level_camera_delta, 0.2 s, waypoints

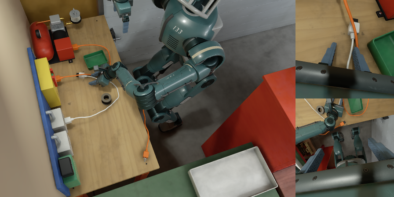R -23 920 808, 0 100 0, -35 0 94, 110. L -164 1328 743, -69 72 10, 15 0 99, 41. Base. Camera 2099, 9 90 43, 100 -10 0

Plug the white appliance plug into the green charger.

R500500500 L479500509500495500501 B500500500
